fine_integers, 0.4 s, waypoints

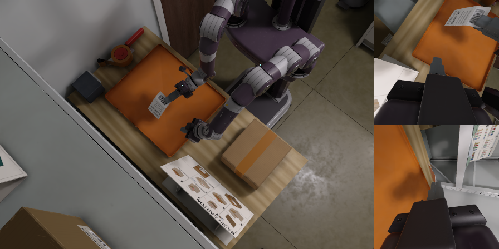R 553 -151 1039, 87 -29 -39, 41 -2 91, 0. L 606 4 1031, 21 -61 -77, -94 -34 1, 0. Base. Camera 871 430 2649, -17 -26 -95, -69 72 -7
55292,-15063,103894,15936,12901,7221,17,60562,399,103107,21531,-15076,7751,0,0,0,0

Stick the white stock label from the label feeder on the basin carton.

53379,-4486,104901,15703,13281,7450,22,60548,473,103117,21539,-15080,7758,17,6,-16,1
